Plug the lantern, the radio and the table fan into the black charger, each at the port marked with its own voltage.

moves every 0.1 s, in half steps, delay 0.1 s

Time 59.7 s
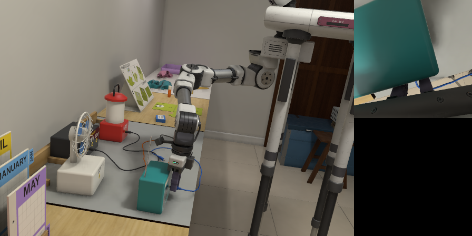C517 R514640508494600502525500597020e519559594

R500504500504492522500
R499502502506492524500
R499502502506492524500
R498502499504494522500
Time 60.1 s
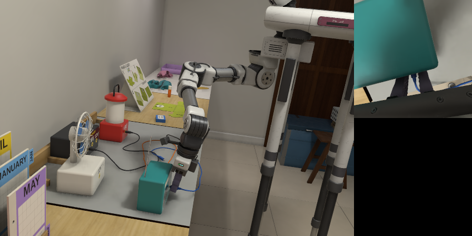C517 R514641508480598504520500598020e521556592

R501502498502496515500
R500500500
hold
R500500500500500500480
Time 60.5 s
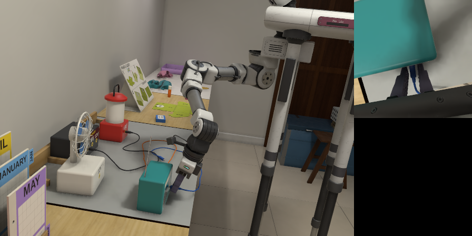C517 R514641508469595505517500599020e522554590

hold
hold
hold
hold
hold
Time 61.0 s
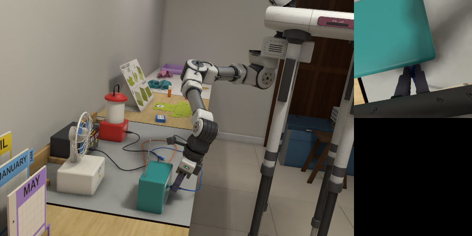C517 R514641509469595506517500599010e522554590

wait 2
R498504499
R498508499
R496510499
R496512499
hold
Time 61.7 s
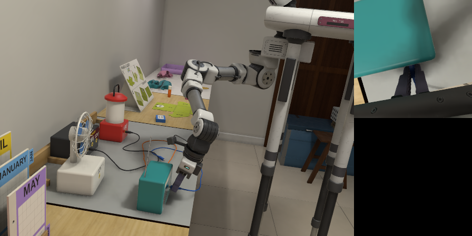C517 R514641509468595506517500598010e522555589

R496512501
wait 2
R494514500
R489514501
R487514501
R485516502
R483516501
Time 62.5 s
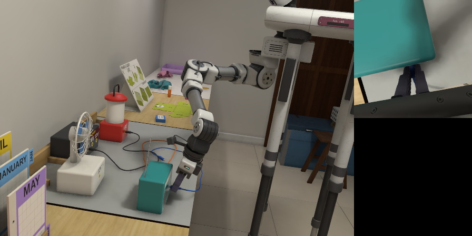C517 R514641509469595506517500599010e522555590

R481514503
R481514503
hold
hold
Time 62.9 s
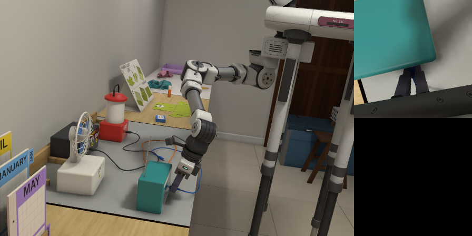C517 R513642509469595505517500599010e522555590

hold
R493502502497500487500
R498496501496500476510
R500496500497500481500
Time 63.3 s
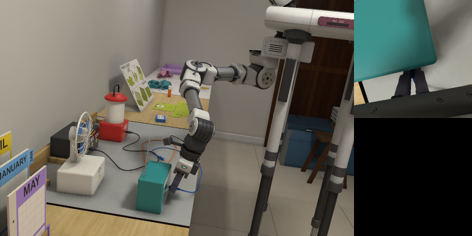C517 R513642509475597504517500599010e521555591

hold
hold
hold
hold
R500500500501500498500
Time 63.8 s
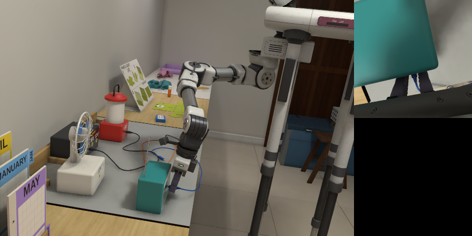C517 R513641509481598503516500599020e520556593

R499500502498500491500
R499502502497500482500
R499504502498498479500
R502504499497496481500
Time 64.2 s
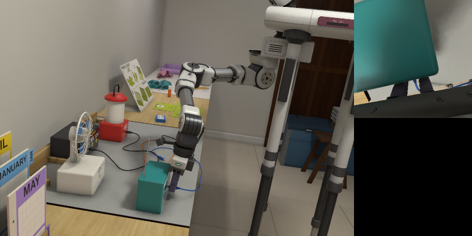C517 R513641509489599502516500599020e519558594

R500506500497498489500
R500506500
R500506500
R500508500
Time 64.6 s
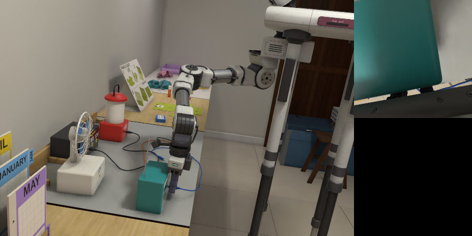C517 R513642509496600500515500599020e519560596

hold
R500502500
hold
hold
hold
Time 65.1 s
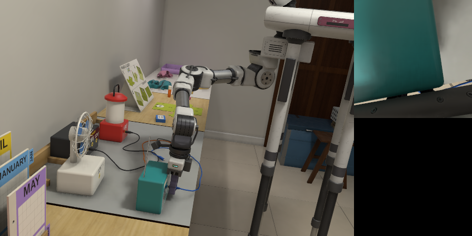C517 R513643509496600500515500599020e519561596

hold
R500502500
R500504500
R500504500
R500500500
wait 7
R500500500500500500480
hold
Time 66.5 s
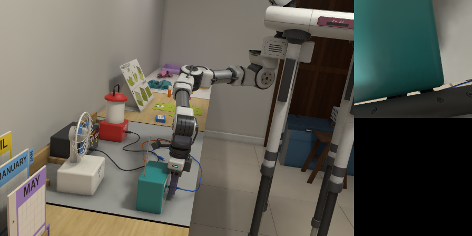C517 R513643509496600500515500599020e519561596

hold
hold
hold
hold
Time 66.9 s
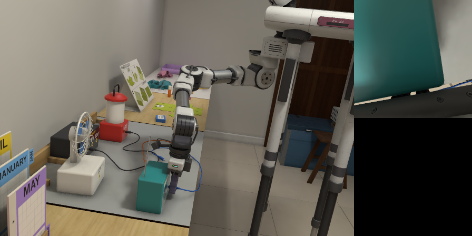C517 R513643509496600500515500599010e519561596

R500500500501500498500
R500500500500500494500
R500500500500500492500
R498506501
R498512501
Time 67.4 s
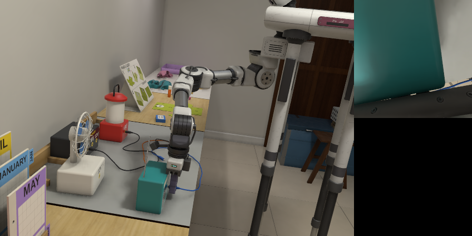C517 R513643509500600500515500599010e519562596

R498516501
R496520501
hold
hold
R493522502499500502500
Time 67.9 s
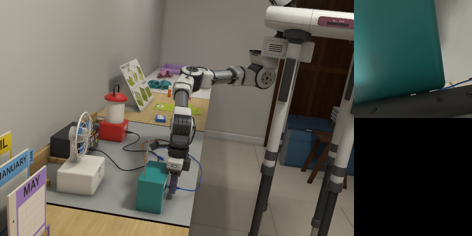C517 R513643509500600500515500599010e519562595

R488522505501500504500
R486522504500500506500
R486522504500500506500
R486522504501500504500
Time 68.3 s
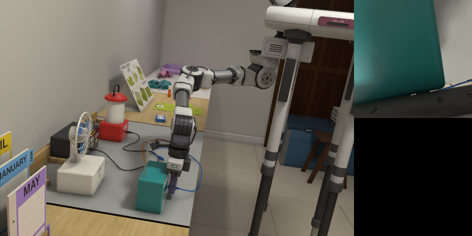C517 R512643509496600501515500599010e519561595

R488522505501500504500
hold
hold
R496512501500500500500
R502502501
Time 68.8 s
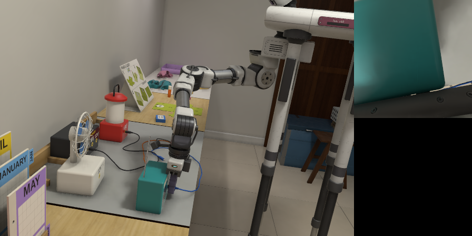C517 R512643509495600501515500599010e519561595

R502500499
hold
hold
R502500501501500498514
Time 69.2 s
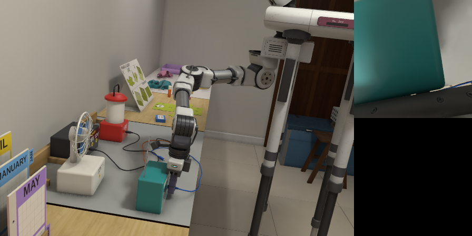C517 R512643509495600501515500599010e519561595

hold
hold
hold
hold
hold
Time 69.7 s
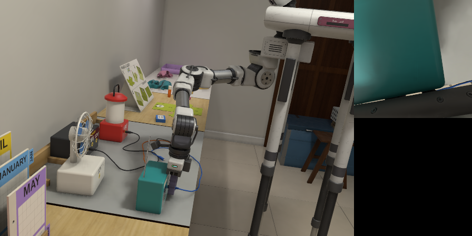C517 R512643509495600501515499599024e519561595

hold
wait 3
R504490499500500500503
R509480498
R513466497
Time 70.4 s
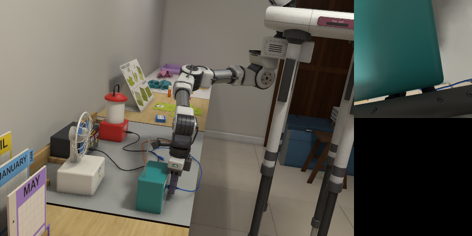C517 R513642509496600501515499599024e519560595

R515460498
R515464498500500500503
R511474499
R507486498
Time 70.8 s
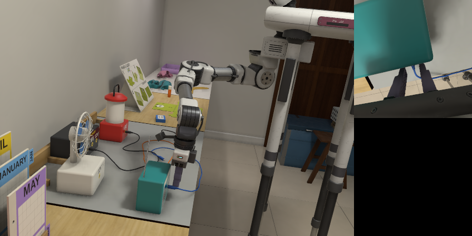C517 R516635508495600501515500599027e519556596

R502496499
hold
hold
R499500502
R502500507 B500502500
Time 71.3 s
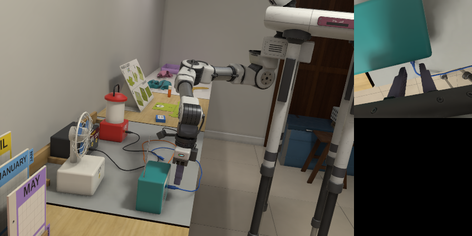C517 R516633508495600501515500599027e519555596

R503500511 B500505500
R504502514 B500508500
R506502516 B500511500
R509500521 B500513500
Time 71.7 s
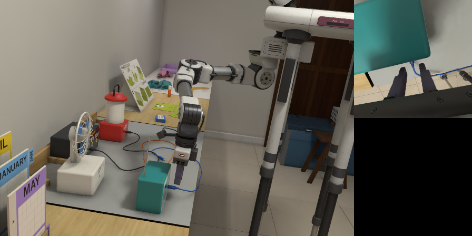C517 R516634508495600501515500599027e517555596

R509500526 B500514500
R511500528 B500514500
R511500528 B500515500
R511500528 B500515500
